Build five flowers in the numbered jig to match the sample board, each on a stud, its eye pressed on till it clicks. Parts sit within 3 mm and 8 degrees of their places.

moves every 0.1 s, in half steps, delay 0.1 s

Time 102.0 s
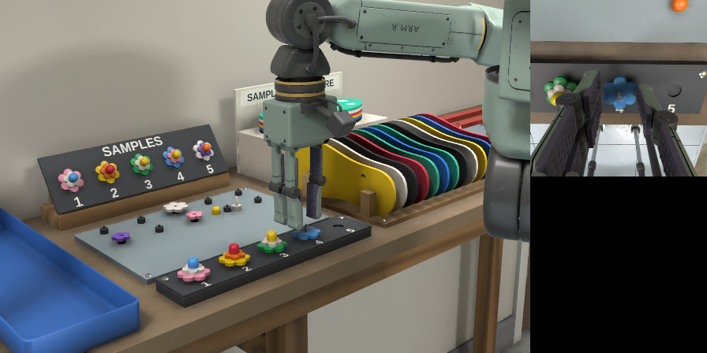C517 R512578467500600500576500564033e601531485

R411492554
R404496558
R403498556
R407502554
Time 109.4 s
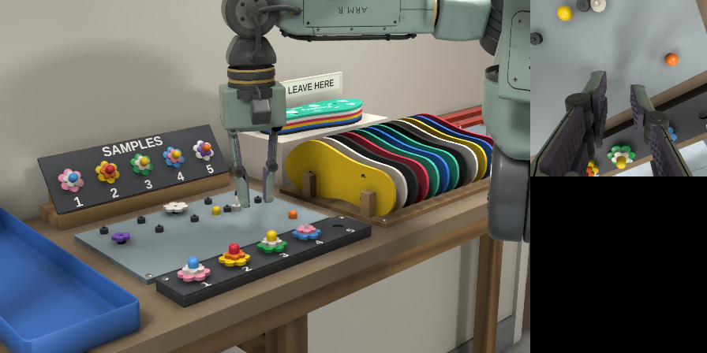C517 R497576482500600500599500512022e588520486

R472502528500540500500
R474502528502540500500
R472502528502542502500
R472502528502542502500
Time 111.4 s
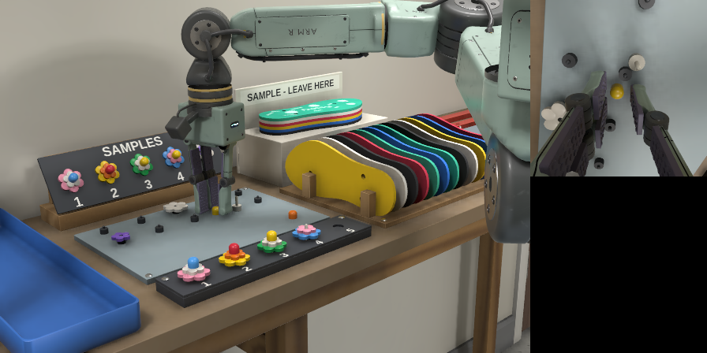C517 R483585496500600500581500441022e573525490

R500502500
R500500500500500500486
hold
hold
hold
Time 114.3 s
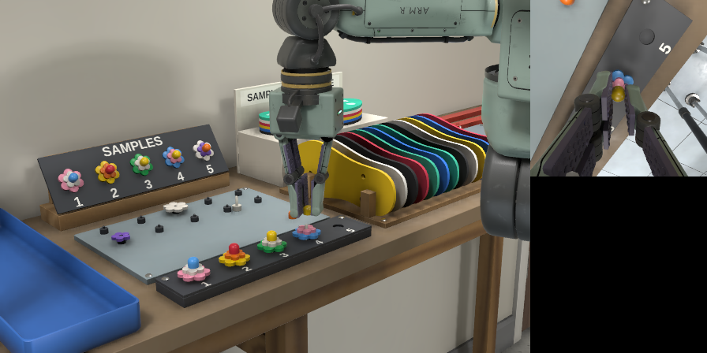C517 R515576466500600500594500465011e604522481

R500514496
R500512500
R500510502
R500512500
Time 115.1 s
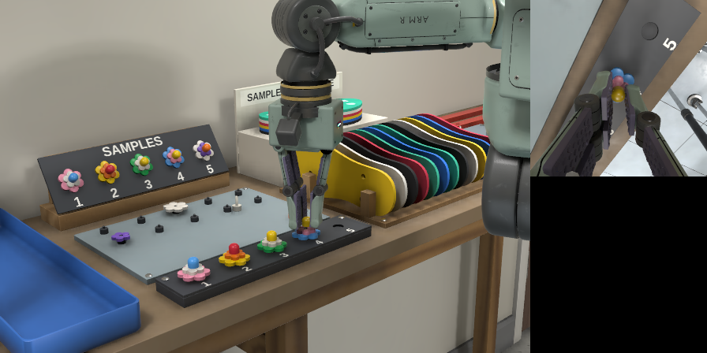C517 R515579464500600501594500465011e603523481

hold
R500516500498498500504
R500514500
R500500500
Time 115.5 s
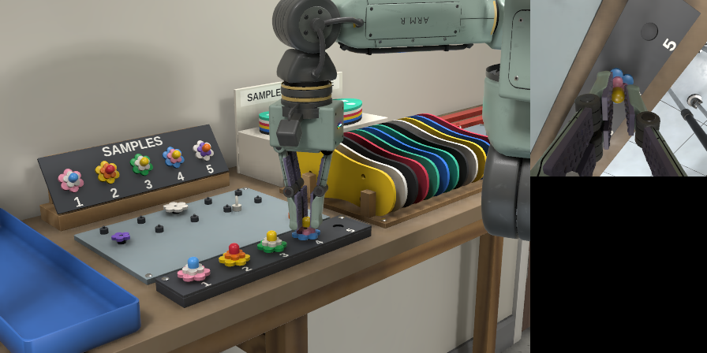C517 R515579465500600501594501465010e604523481

R500484500
R500478506
R503478510
R503490510
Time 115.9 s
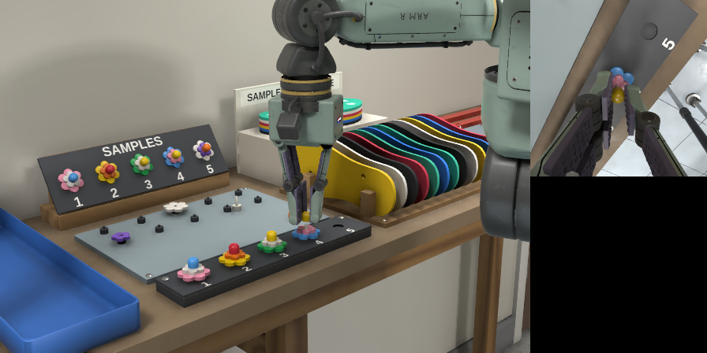C517 R515577465500600500594500466010e604523481

hold
hold
hold
R498506494
R495512490
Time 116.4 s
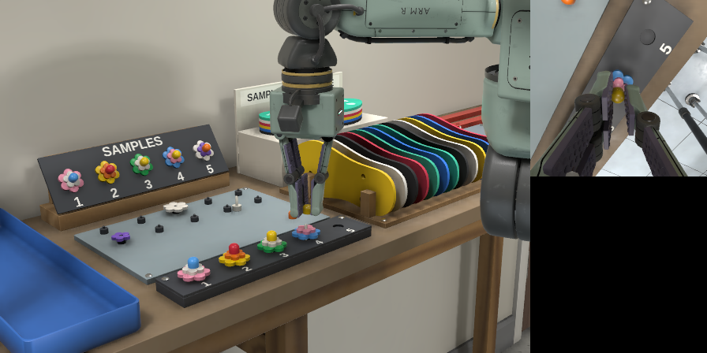C517 R516575466500600500594500466010e604522481

R495516490
R498514496
R500512500
R500510502
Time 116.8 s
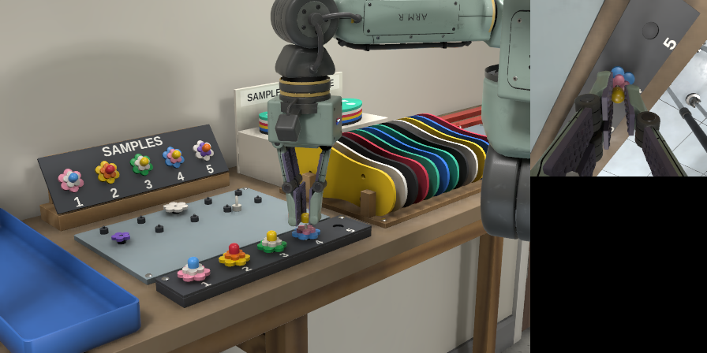C517 R515578465500600500594500466010e603523481

R500512500
R500514500
R500510500
hold
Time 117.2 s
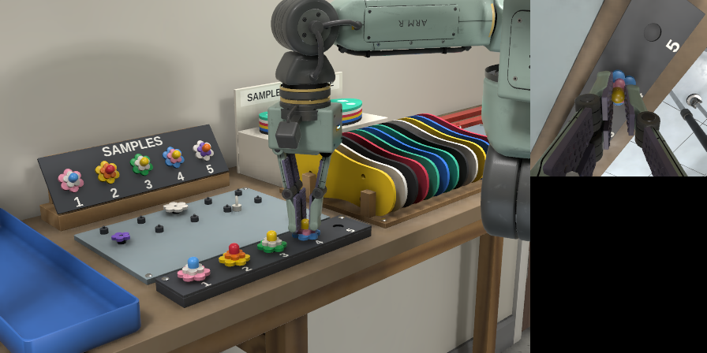C517 R515580465500600500594500466010e603524482

hold
R500500500
R500496500
R500496500
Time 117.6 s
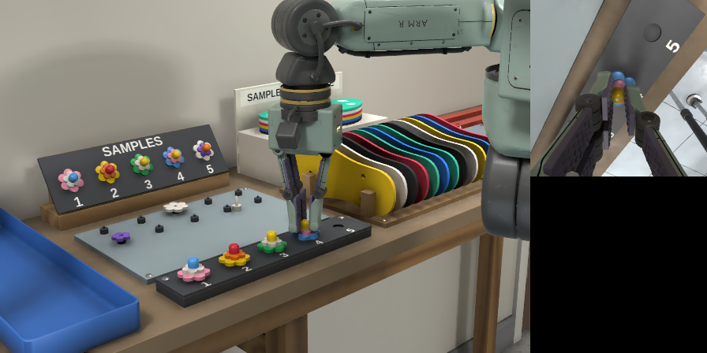C517 R515580465500600500594500466010e603524482

hold
hold
hold
hold
R498502500500500500510
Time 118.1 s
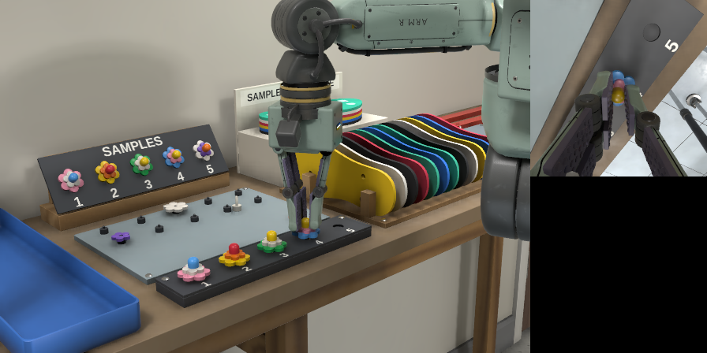C517 R515580465500600500594500466010e604524482

R498504500500500500509
hold
hold
R502498500
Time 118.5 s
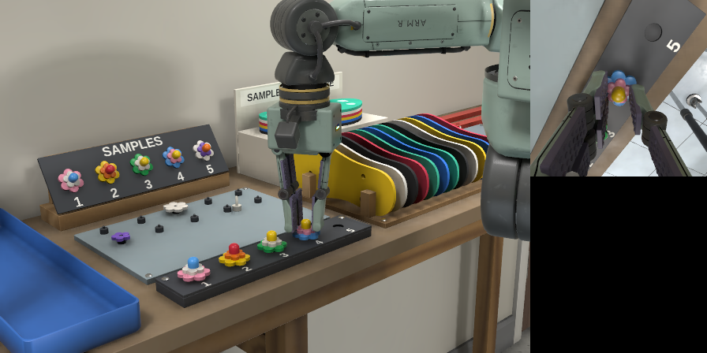C517 R515580465500600500594500466019e603524482

R500486500
R498474502500504500504
R491474513500516500500
R482484527500528500500
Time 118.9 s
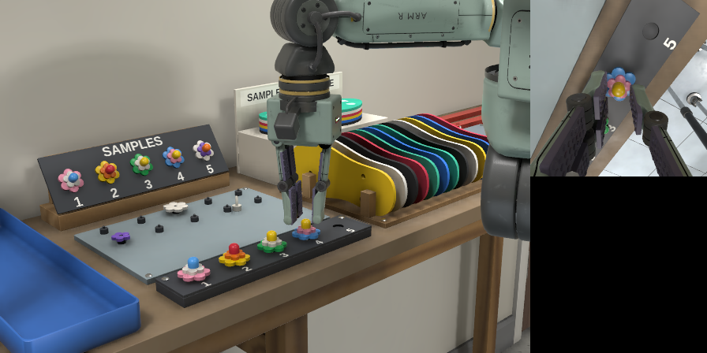C517 R514576465500600500593500464023e603523481

R472494538500536500500
R467496544500540500500
R467498548500540500500e469506514
R465498548500540500500e467518518
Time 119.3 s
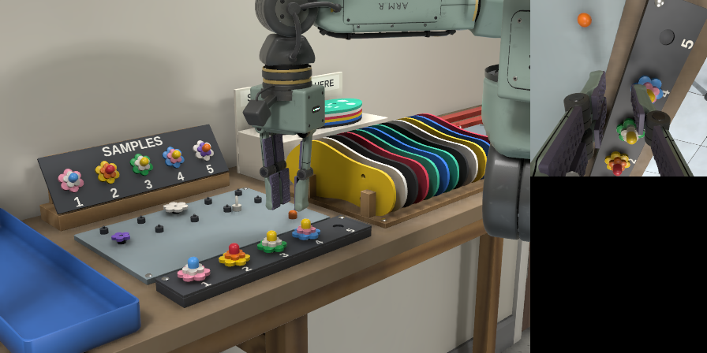C517 R509575473500600500581500441023e599519482

R467502548502540500500e469510514
R467502546502542500500
R467502546502542500500
R465502548502540502500
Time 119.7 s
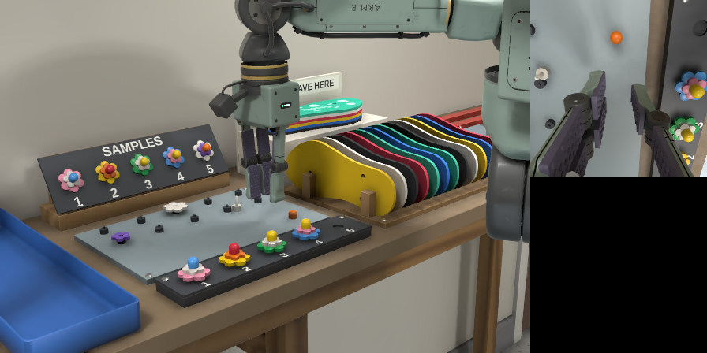C517 R502575483501600500560499420023e592521485

R465504548502540502500
R467506546500540502500
R469508544500538500500
R470508540502538500500
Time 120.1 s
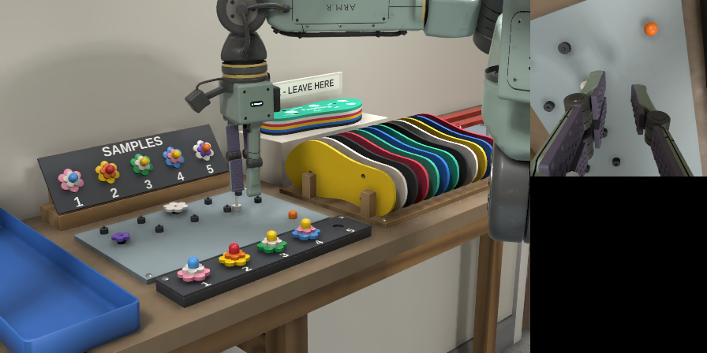C517 R495576493500600499535499406023e585519486

R476510534502536500500
R483510523502532502500e484512507
R491506513500518502500e494516506
Re500510504
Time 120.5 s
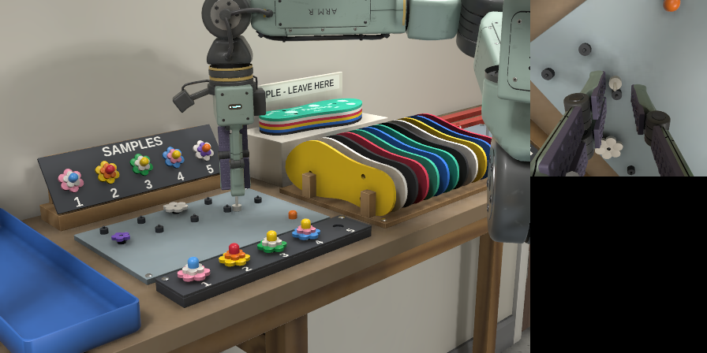C517 R490578499500600500511500401023e580520487

R500500500
hold
R502504500
R500518500
